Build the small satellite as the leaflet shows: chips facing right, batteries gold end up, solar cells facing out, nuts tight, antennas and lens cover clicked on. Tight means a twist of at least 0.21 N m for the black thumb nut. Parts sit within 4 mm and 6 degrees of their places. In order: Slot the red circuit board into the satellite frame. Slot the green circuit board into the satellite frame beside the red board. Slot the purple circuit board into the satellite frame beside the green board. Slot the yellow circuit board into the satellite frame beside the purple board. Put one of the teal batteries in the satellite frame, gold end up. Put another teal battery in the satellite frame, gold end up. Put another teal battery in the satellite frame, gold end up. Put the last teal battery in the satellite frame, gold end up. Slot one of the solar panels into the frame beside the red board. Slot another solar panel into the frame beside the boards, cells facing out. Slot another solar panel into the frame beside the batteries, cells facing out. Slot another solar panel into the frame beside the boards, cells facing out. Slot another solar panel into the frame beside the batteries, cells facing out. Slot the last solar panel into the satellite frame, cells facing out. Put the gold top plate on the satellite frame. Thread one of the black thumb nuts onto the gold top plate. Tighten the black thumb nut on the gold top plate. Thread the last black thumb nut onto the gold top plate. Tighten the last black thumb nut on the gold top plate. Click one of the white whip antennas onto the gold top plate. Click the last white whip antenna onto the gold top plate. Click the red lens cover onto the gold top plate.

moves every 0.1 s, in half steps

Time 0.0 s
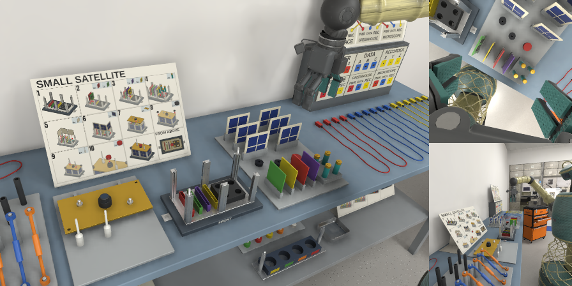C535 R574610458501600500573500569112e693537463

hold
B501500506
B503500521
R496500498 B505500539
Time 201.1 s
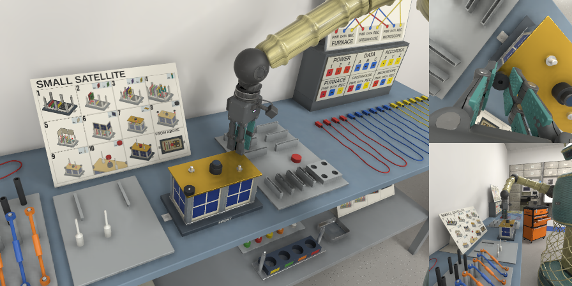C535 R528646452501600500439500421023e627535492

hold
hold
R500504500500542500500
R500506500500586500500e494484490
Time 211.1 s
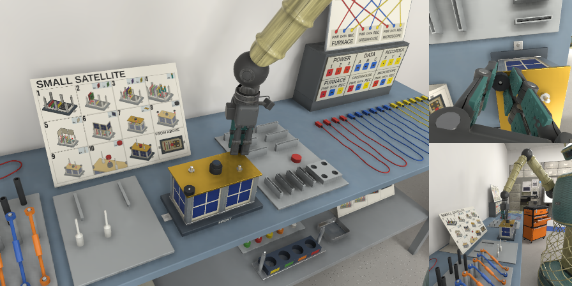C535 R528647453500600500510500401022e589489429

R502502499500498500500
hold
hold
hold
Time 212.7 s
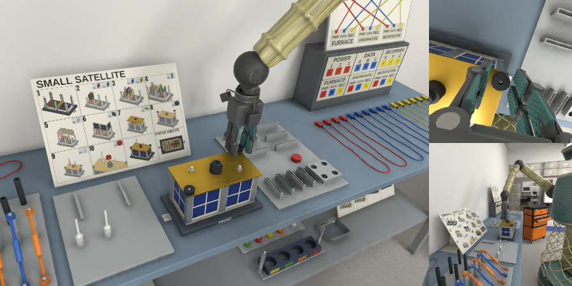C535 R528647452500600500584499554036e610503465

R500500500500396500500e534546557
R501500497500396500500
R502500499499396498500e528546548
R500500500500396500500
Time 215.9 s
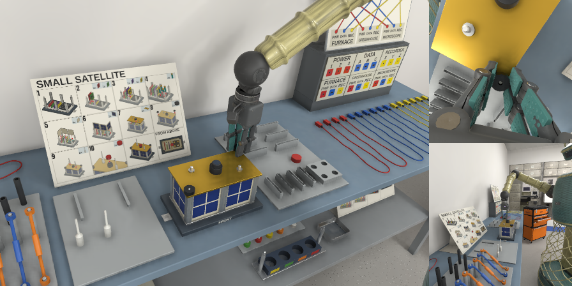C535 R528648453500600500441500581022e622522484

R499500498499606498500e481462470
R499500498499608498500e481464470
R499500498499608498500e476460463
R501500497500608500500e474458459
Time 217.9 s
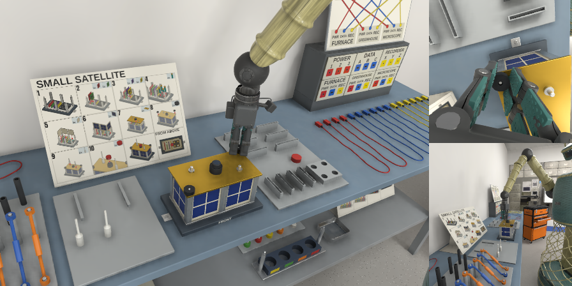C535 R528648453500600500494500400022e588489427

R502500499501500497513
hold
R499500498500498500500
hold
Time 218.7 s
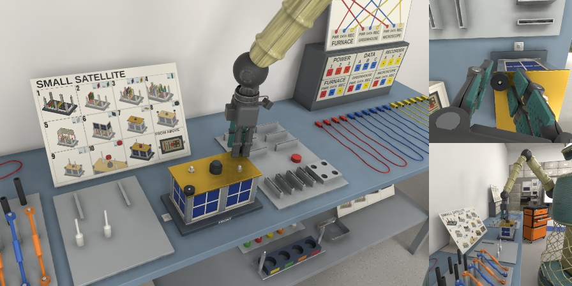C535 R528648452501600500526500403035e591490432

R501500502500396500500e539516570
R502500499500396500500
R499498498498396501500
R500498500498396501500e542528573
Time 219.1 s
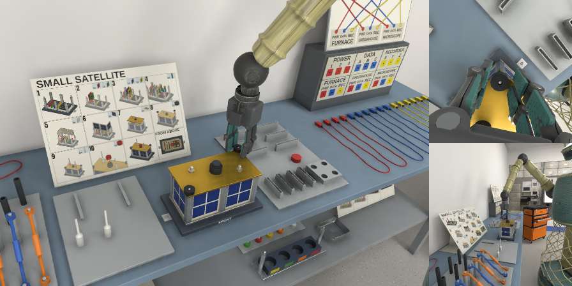C535 R528648452501600500588499452035e600494447

R500500500500396500500e542534573
R500502500500396500500
R499500498500396500500e539538565
R499498498500396500500
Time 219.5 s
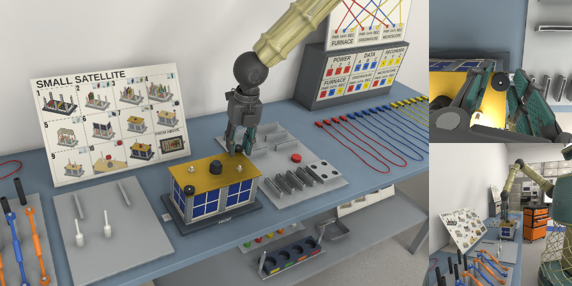C535 R528648452501600500595499530035e608501462

R500500500500396500500e535542558
R500500500500396500500
R500500500500396500500e532544551
R501500497500396500500
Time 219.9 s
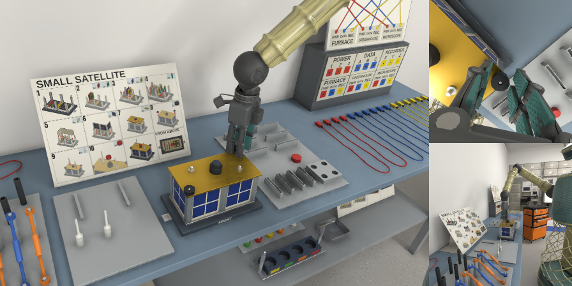C535 R528648453501600500544499590035e615511474

R502500499498396501500e527542542
R500500500500396500500e523544540
R500500500500396500500
R500502500500396500500e518538529
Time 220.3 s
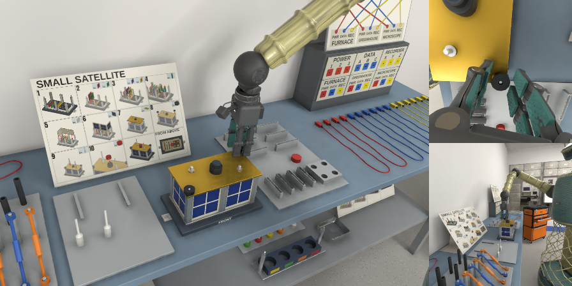C535 R528648453501600500466500594035e621520482

R499500498500396500500
R499500498500396500500e516536525
R499498498500394500500
R500500500500396500500e517532523
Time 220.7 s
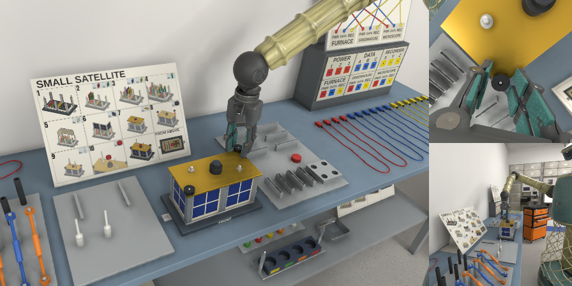C535 R528648452501600500409501541035e624527488

R500500500498396501500
R502502499498398501500
R499500498501402502500e509524514
R499500498501434502500
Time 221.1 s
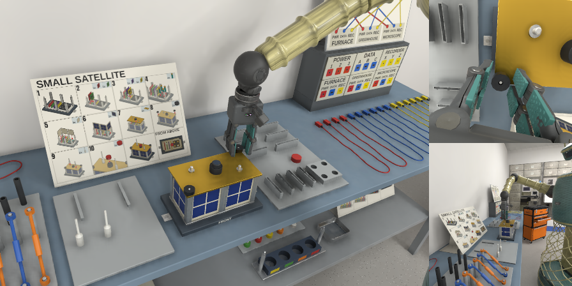C535 R528648453500600500404500474035e626533491

R500500500500474500500
hold
R501498497500500500464
hold
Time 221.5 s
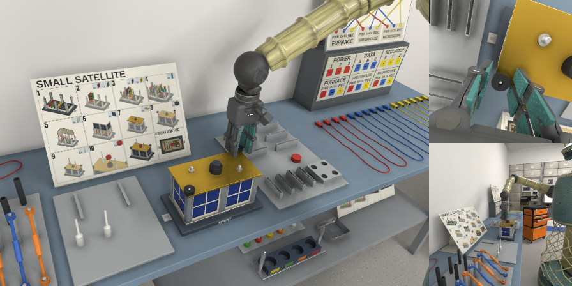C535 R528648452500600500411500454033e627534492

R500500500
hold
R500500500500504500500
R500500500500536500500
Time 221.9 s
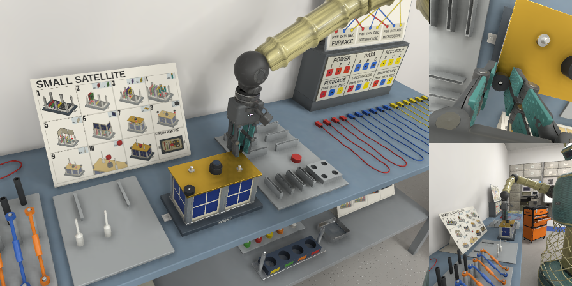C535 R528648452500600500411500454024e627534492

R500500500500576500500e491484489
R500500500499596498500
R500500500499602498500e491476486
R500500500502602499500
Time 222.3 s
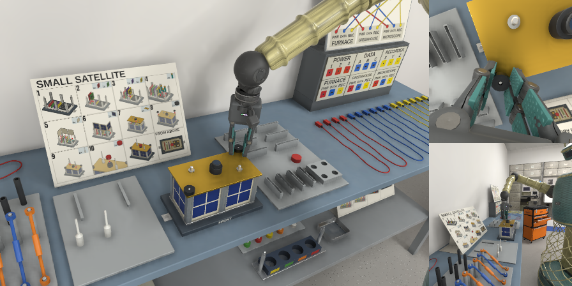C535 R528648452500600500402500520024e625530489

R500500500502604499500e485470481
R500500500499606498500
R500500500499606498500e484466475
R502500499499606498500e482464471
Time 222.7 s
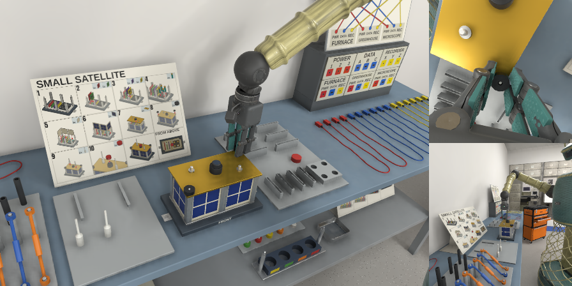C535 R528648452500600500446500584024e622522484

R502500499499606498500e482464471
R502500499499606498500e478464469
R502500499499606498500
R502500499499606498500e474460459
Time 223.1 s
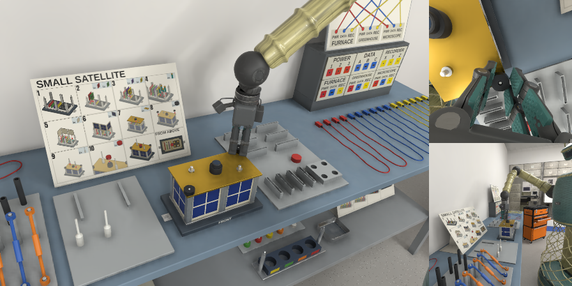C535 R528648453500600500525500597024e617513477

R501500497499606498500e474462459
R501502497499606498500
R501502497499604498500e467460448
R501502497501606497500
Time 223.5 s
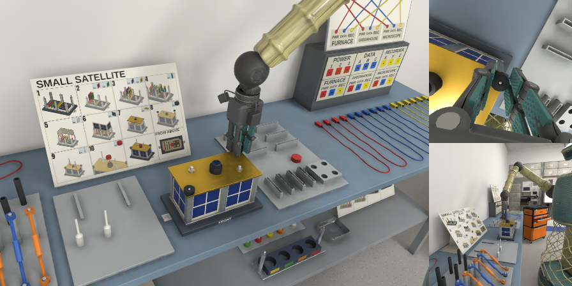C535 R528648453500600500582500557024e611504467

R501502497501606497500e462460441
R501502497501604497500
R501502497501606497500e459464431
R501502497501606497500
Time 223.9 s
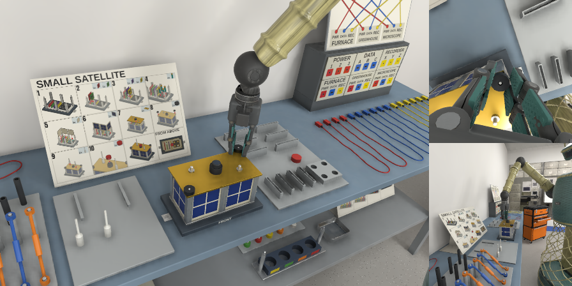C535 R528648453500600499595500470024e603496454

R501502497501606497500e456472426
R501502497501604497500
R501502497501604497500e457480428
R501502497501606497500
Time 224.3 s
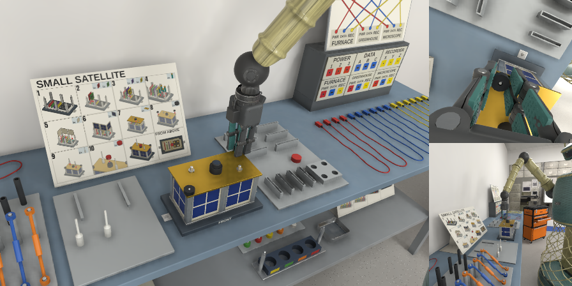C535 R528648453500600499544499410024e595491438

R499502498501606497500e458488430
R499502498502578499500
R499502498502534499500
hold
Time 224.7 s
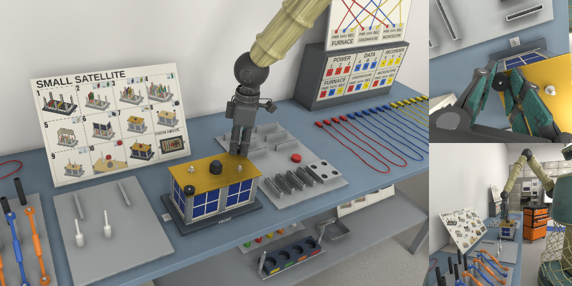C535 R528648453500600500490500400024e589489428

hold
R499502498500498500511
hold
hold
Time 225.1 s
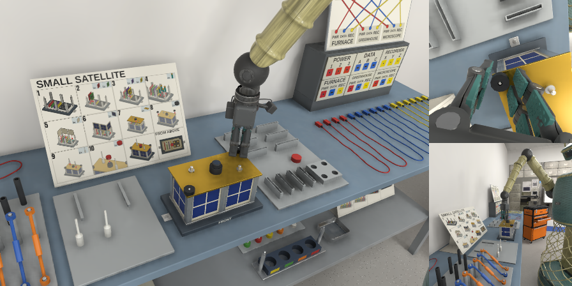C535 R528648452500600499490499401036e588489428

hold
R500498500502488499500
R500498500500450500500
R500500500500412500500e534510561
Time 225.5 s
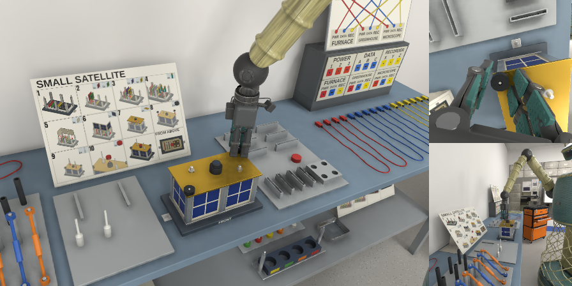C535 R528648452501600500507500400036e590489430

R501500502500394500500
R500500500500392500500
R499500498500394500500e542522573
R501500497500394500500
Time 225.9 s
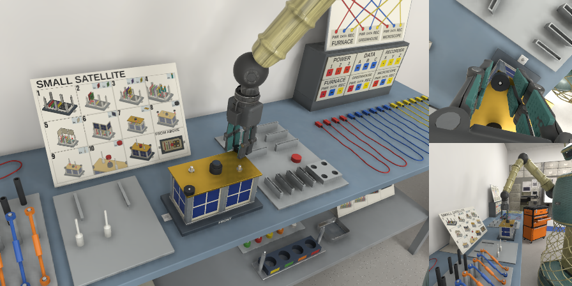C535 R528648452501600500577500437036e598493446

R500500500498394501500e543530575
R500500500500394500500e543536575
R500498500500394500500
R499500498500394500500
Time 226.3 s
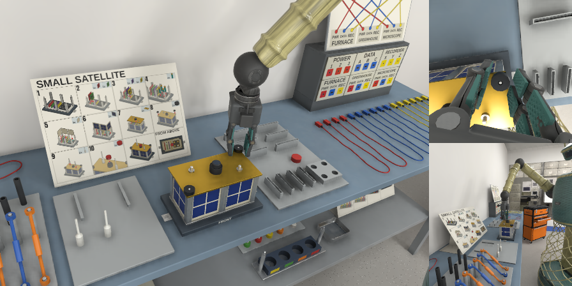C535 R528648453500600500600500504036e608501461

R499500498500394500500e536544560
R500500500500394500500
R501500502500394500500e532546553
R501500497500394500500
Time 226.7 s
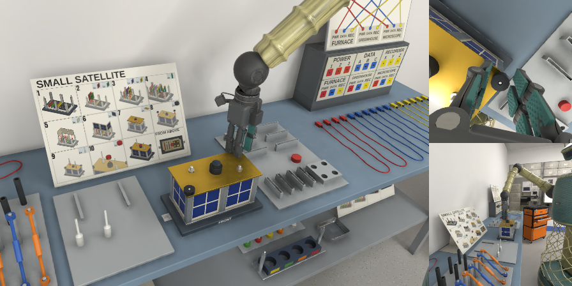C535 R528648453500600500557500582036e615510474

R501500497500394500500e525544543
R499500498500394500500
R500500500500392500500e523542535
R500500500500392500500
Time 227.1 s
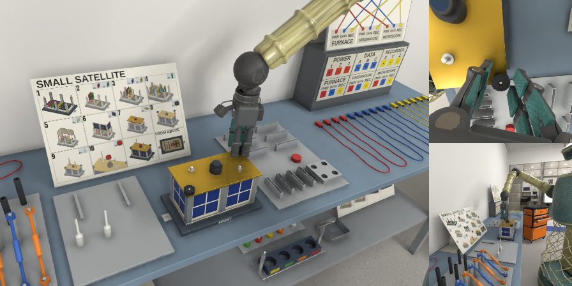C535 R528648452501600500479500598036e620519482

R500500500500396500500e518538529
R499500498500398500500
R499500498500398500500e514534522
R500500500500398500500
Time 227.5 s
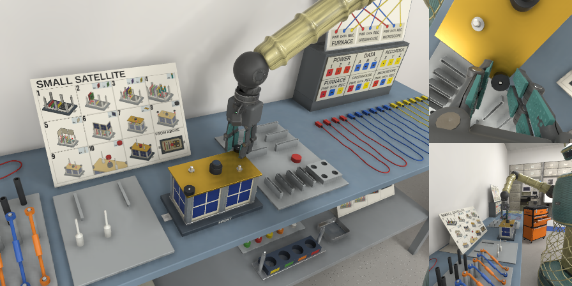C535 R528648452501600500416501554036e624527487

R500500500500398500500e516530521
R501500497498400501500
R502500499500398500500e510526515
R500500500500398500500
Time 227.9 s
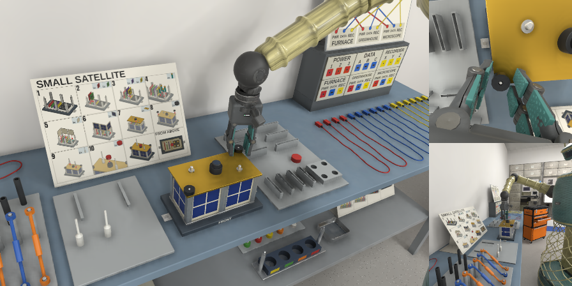C535 R528648452501600500402501478036e626533491

R500500500500398500500e509526514
R499500498500398500500
R499500498500426500500
R499498498500468500500e506510506
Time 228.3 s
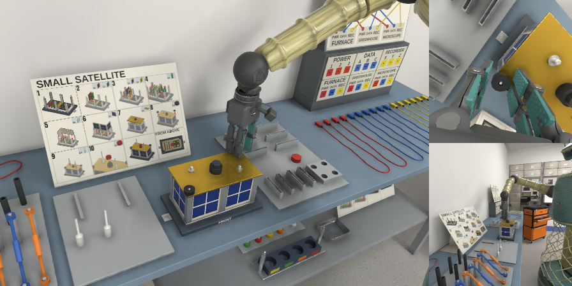C535 R528648453501600500439501421036e627537493

hold
R500500500500500500464
hold
hold
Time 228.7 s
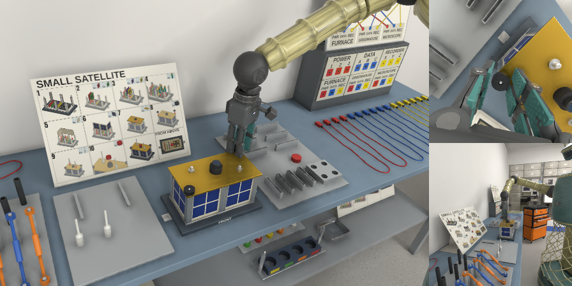C535 R528648452501600500442500419023e628538494

hold
hold
R502500499500528500500
R502500499500570500500
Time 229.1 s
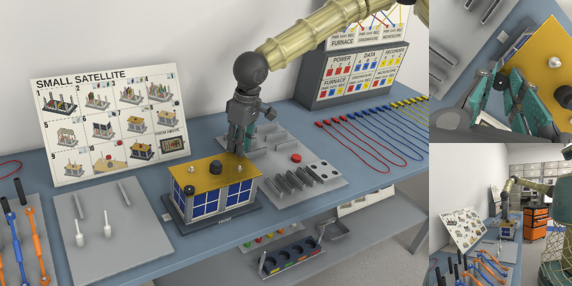C535 R528648452501600500435500424022e628538493

R502500499500596500500e496480490
R500500500500604500500
R500500500500604500500e491476486
R500500500500604500500
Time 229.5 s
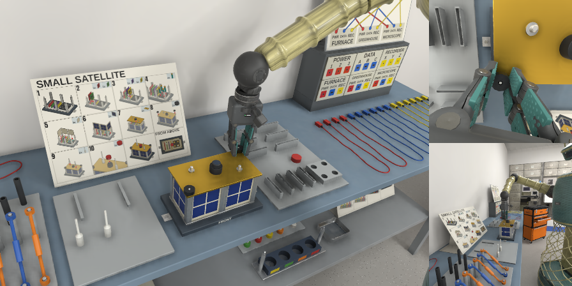C535 R528648453500600500401500490022e626533491

R502500499500604500500e490474485
R502500499500604500500
R500500500500602500500e488470481
R500500500499602498500
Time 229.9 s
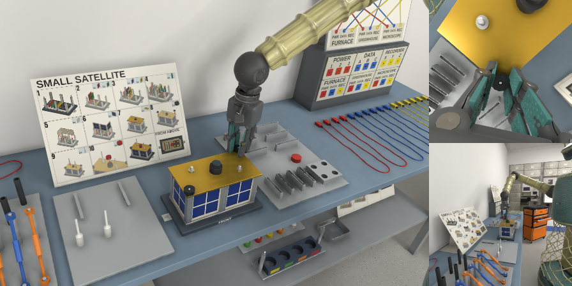C535 R528648453500600500423500564022e624526487

R499500498499604498500e483468477
R499500498501604497500e482468476
R499500498501604497500
R502500499500604500500e480462468
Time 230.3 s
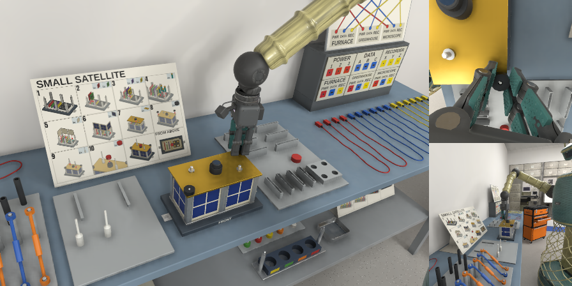C535 R528648453500600500492500600022e620519481

R502500499500606500500
R502500499499608498500e475460461
R499500498499610498500e473460458
R499500498501610497500e470458453
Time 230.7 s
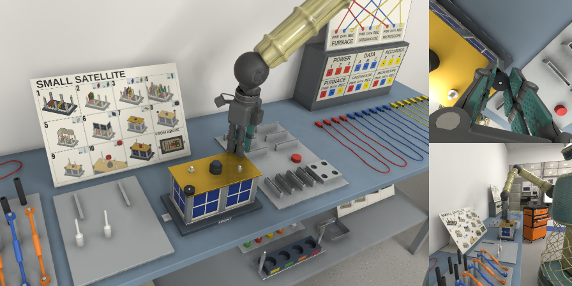C535 R528648453500600500568500574022e615509473

R501500497501608497500
R501500497500608500500e465456442
R501500497502608499500
R501500497501608497500e460462433
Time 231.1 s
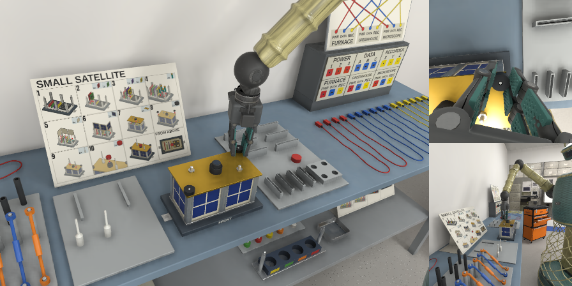C535 R528648453500600500600500500022e607500460

R501500497501608497500
R501500497501610497500e457468428
R501500497501610497500
R501500497500610500500
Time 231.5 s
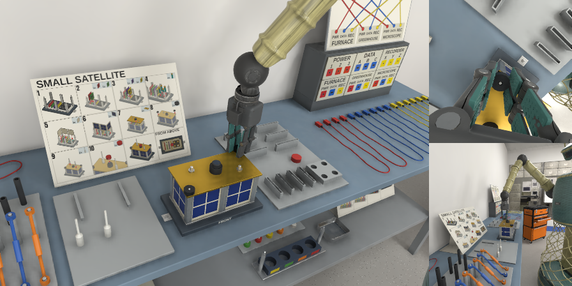C535 R528648453500600500568499427023e598493446

R501500497500604500500e459480431
R501500497502566499500
R502500499502526499500
hold
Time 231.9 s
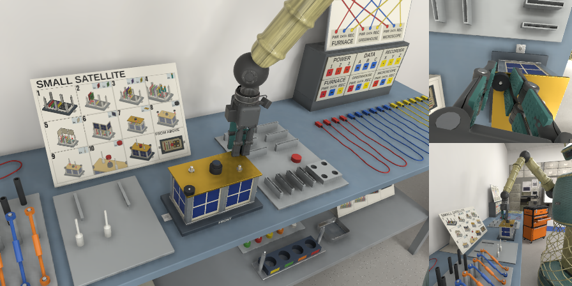C535 R528648453500600500527500404024e593490436

hold
R499500498499504498512
hold
R500500500500504500500
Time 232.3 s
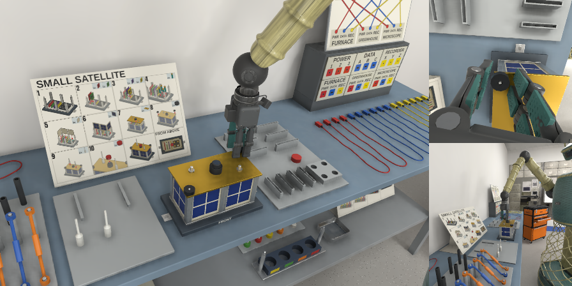C535 R528648452501600500525500403036e592490436

hold
R502484499
R499458498e514474474
R486446490500492500500e516472469
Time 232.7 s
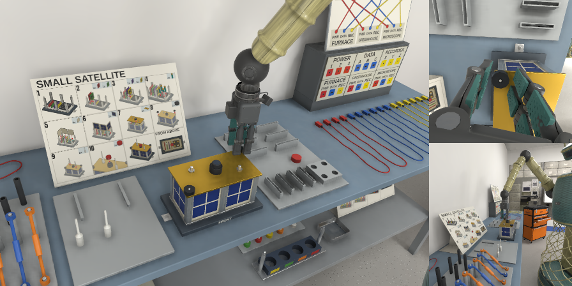C535 R528644453501600500524500403036e594488433

R466452472500478500500e509484480
R448470462500468500500e495498492
R441486459500464500500e482510497
R440496458500464500496e474518500
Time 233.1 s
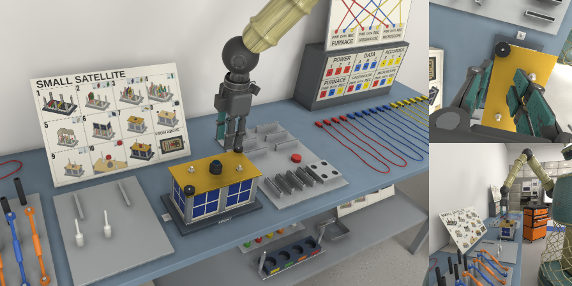C535 R518637445500600500545500410036e593486430

R442500457500464500500e472522501
R442500457500464500500
R440500458498464501500
R440502458498464501500
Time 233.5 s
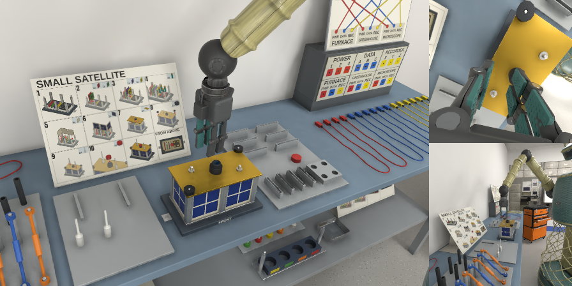C535 R505637436501600500567499426032e587492430

R442500457500464500500e471528502
R442500457500464500500
R440500458499464503500
R442500457499464503500
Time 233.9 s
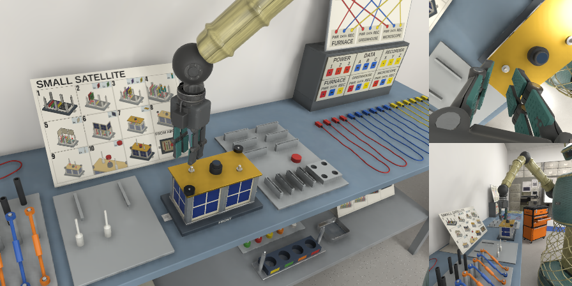C535 R493637428501600500583499445032e580498429

R442500457500464500500e468532499
R442500457500464500500e467536500
R440500458498464501500e468536494
R440500458499464503500e467536493
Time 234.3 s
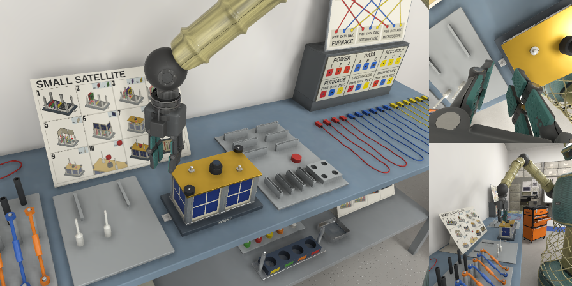C535 R480637419501600500595499470032e572505428

R442500457501464502500e466538491
R442500457501464502500e465538489
R442502457498464501500
R440504458498464501500
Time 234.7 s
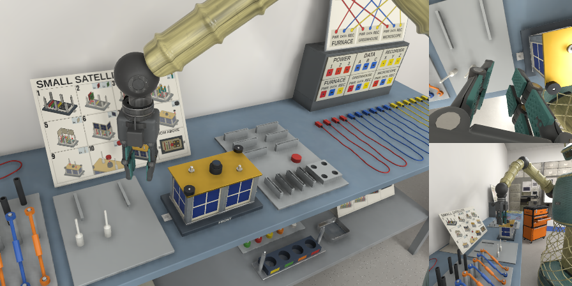C535 R466637409501600500600499498032e564514426

R440508458501464502500
R442518457501464502500
R442530457501464502500e458564482
R452542466500470500500
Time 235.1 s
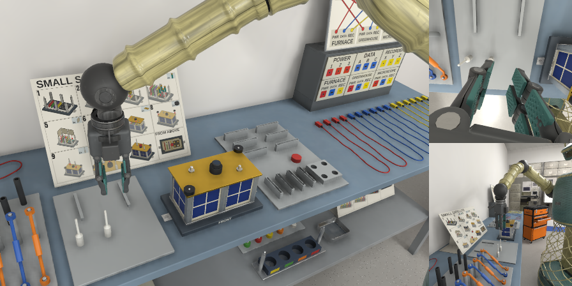C535 R453639400501600500597499526032e555526421

R471550480498482501500
R486542490499492503500
hold
R500502500
